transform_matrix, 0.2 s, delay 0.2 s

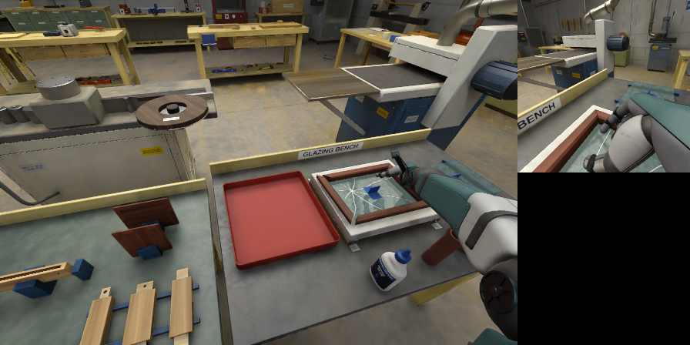R 657 468 117, 8 67 -74, 99 -11 1, 24, tips 15 20 125, 15 74 125, 6 43 74. Base. Head 59 43. Camera -17 244 622, 38 62 -68, 85 -52 0
matrix: 0.074 0.994 0.079 0.657 0.736 -0.108 0.668 0.468 0.673 0.009 -0.740 0.117; gripper: 0.024; thumb: 0.015 0.020 0.125; index: 0.015 0.074 0.125; middle: 0.006 0.043 0.074
base: 0.000 0.000 0.000
head: 1.024 0.750

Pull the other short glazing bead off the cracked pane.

matrix: 0.063 0.982 0.177 0.731 0.755 -0.163 0.636 0.417 0.653 0.094 -0.751 0.109; index: 0.015 0.075 0.125; middle: 0.006 0.044 0.074
